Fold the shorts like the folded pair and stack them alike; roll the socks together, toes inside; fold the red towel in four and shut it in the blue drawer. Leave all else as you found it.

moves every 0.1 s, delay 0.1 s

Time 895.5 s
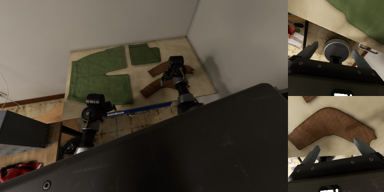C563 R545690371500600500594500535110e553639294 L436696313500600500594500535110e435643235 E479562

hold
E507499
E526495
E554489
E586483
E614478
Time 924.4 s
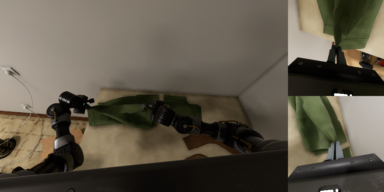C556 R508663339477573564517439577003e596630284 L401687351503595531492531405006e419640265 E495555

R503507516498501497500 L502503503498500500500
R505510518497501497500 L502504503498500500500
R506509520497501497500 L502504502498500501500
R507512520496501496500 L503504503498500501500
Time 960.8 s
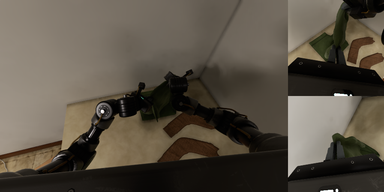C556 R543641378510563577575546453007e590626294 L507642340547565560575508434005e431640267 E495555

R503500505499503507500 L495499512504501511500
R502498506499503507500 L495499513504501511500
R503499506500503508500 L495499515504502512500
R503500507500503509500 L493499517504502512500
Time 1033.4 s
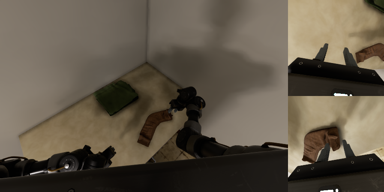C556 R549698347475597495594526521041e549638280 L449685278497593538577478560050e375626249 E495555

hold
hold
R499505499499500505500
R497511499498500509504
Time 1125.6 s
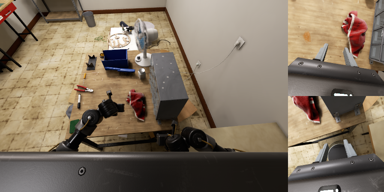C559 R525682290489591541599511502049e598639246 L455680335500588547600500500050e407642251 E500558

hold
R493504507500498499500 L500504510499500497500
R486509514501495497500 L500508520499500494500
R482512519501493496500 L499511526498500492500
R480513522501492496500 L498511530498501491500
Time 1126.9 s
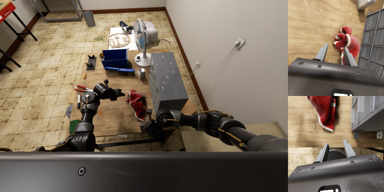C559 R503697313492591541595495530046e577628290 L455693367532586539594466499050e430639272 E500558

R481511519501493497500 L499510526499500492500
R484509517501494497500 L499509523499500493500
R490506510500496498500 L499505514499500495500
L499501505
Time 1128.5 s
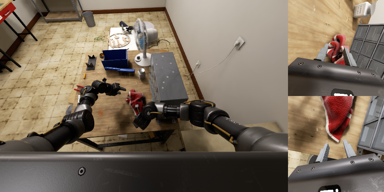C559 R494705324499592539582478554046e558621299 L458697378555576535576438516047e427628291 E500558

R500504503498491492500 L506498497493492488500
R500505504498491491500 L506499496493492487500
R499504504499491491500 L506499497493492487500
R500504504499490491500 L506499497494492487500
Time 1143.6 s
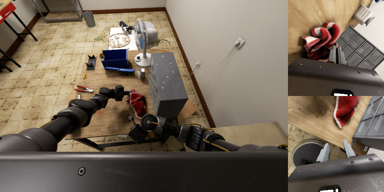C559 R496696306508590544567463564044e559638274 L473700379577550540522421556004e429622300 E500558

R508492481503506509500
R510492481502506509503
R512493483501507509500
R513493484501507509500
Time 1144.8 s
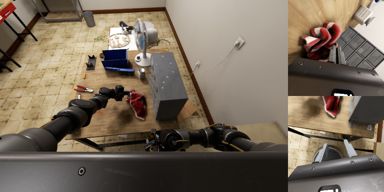C559 R511687287489584553591486540050e584634277 L473700379577550540522421556004e429622300 E500558

R516496493501504506500e508491510
R515496494501504506500e507492509
R509498496e504496506
hold
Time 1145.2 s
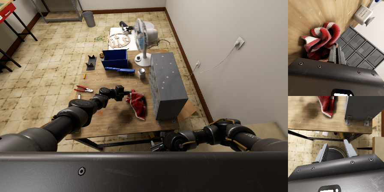C559 R517685283485582555594494534050e588631281 L473701379577550540522421556004e429622300 E500558

hold
hold
L496494502501498502500e492502498
L493489500502497502500e489505494
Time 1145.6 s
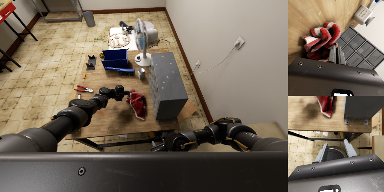C559 R518685283485582555594495534050e589630282 L473701379577550540522421557004e428622300 E500558

L497484494502497499500e494510488
L500479491503498498500e506520476
L504473490504498498500e514527467
L504471491504498498500e518525465
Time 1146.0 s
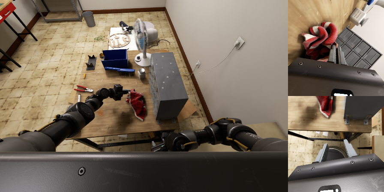C559 R518685283485582555594495534050e589630281 L470695378574550545521419555004e428626295 E500558

L502471492504497499500e520520470
L498471493504496499500
L497471493504495500500
L497470493505495500500
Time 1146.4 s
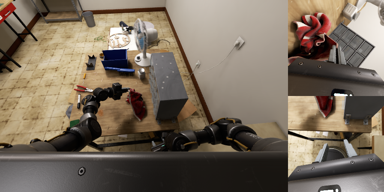C559 R518685283485582555594495534050e588630282 L471683375572547550518416552004e436635282 E500558

L498469493506496500500
R500499500 L498468493508498502500
L498468493511500505500e502507482
L499467493514502507500e491509481
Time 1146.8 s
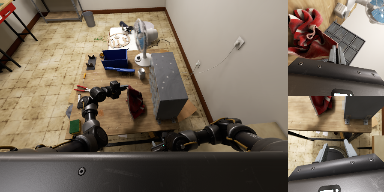C559 R518685283485582555594495534050e589630282 L470671372569544558517413546004e443638274 E500558

L500466493515503507500e489508483
R500500499 L499465493515503507500e488506486
L500464493515503508500e488505488
L500464492515503508500e492504491
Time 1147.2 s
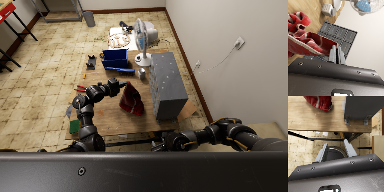C559 R518685283485582555594495534050e589630281 L469656369566538564527408527004e440642266 E500558

L500463492515504508500e492503492
R500500500 L500463492516503508500e486503492
L501464492516503508500
L502464491515503508500
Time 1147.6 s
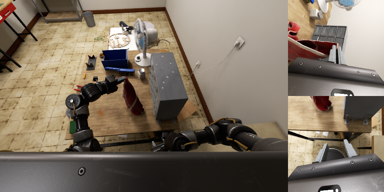C559 R518685283485582555594495534050e589630281 L469641366565532569539408505004e435643262 E500558

L502463491515503508500
L502464491514502508500
L503464491513500508500
L503465491513499509500
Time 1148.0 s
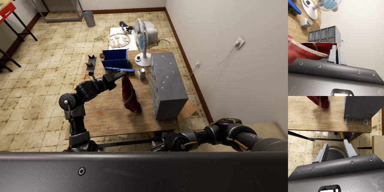C559 R518685283485582555594495534050e589630281 L470626362564524573550415484004e433643261 E500558

L504465491513498509500e508499501
L505467491512498508500e509499502
L506468491511499508500e507498504
L505470492511499508500e505498505
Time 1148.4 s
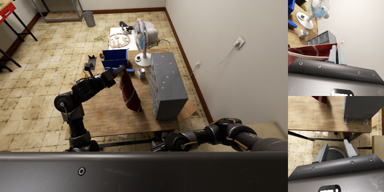C559 R518685283485582555594495534050e589630281 L472612358560519578560426471004e435643262 E500558

L505471492511499507500e504498506
L505472492510498507500e498499506
L506472492510498507500e491498506
L506473491509499506500
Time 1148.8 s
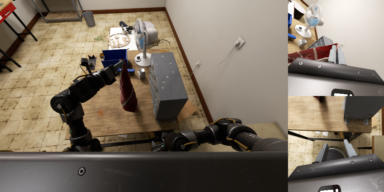C559 R518685283485582555594495534050e589630281 L474600354556513582569438462004e436643264 E500558

L506474491509499506500
L506474492509499506500
L506476493508499506500
L505484495505499504500
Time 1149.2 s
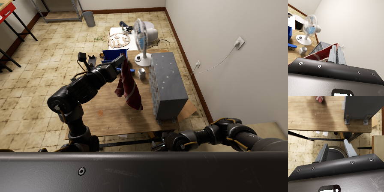C559 R518685283485582555594495534050e589630281 L476587351554507584575451456004e434641270 E500558

hold
L500499499501501500500
hold
hold
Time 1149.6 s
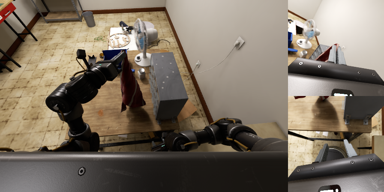C559 R518685283485582555594495534050e589630281 L477585350553505585577455455004e434640271 E500558

hold
hold
hold
hold
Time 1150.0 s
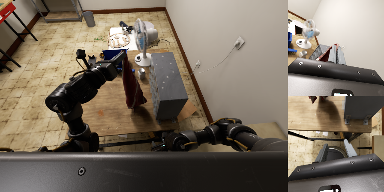C559 R518685283485582555594495534050e589630281 L477585350554505584576455454004e434640271 E500558

hold
hold
hold
hold
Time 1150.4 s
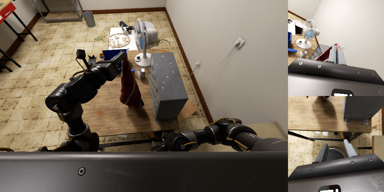C559 R518685283485582555594495534050e589630281 L477585350554505584576454454004e434640271 E500558

hold
hold
hold
hold
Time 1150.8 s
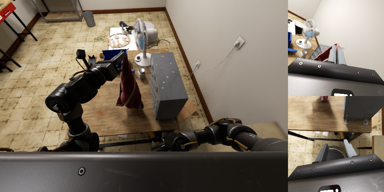C559 R518685283485582555594495534050e589630281 L477585350554505584576454454004e434640271 E500558

hold
hold
hold
hold
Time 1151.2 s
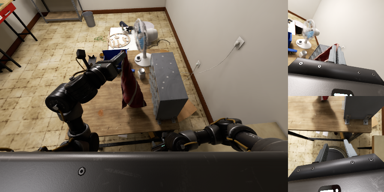C559 R518685283485582555594495534050e589630281 L477585350554505584576454454004e434640271 E500558

hold
hold
hold
hold
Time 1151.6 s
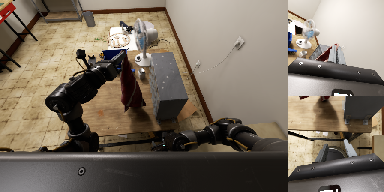C559 R518685283485582555594495534050e589630281 L477585350554505584576454454004e434640271 E500558

hold
hold
hold
hold
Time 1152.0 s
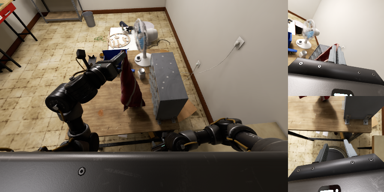C559 R518685283485582555594495534050e589630281 L477585350554505584576454454004e434640271 E500558

hold
hold
hold
hold
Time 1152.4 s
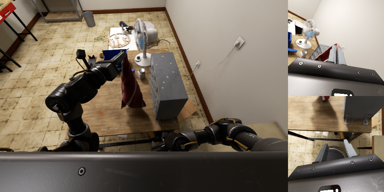C559 R518685283485582555594495534050e589630281 L477585350554505584576454454004e434640271 E500558

hold
hold
hold
hold
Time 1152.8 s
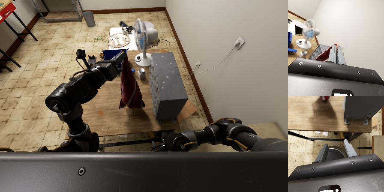C559 R518685283485582555594495534050e589630281 L477585350554505584576454454004e434640271 E500558

hold
hold
hold
hold
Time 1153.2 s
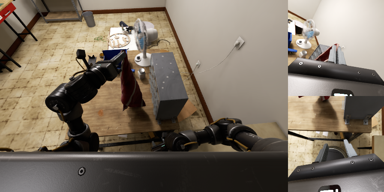C559 R518685283485582555594495534050e589630281 L477585350554505584576454454004e434640271 E500558

hold
hold
hold
hold
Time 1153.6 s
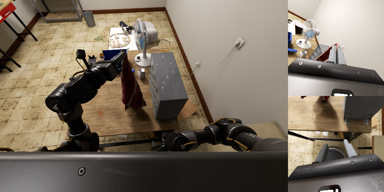C559 R518685283485582555594495534050e589630281 L477585350554505584576454454004e434640271 E500558

hold
hold
hold
hold
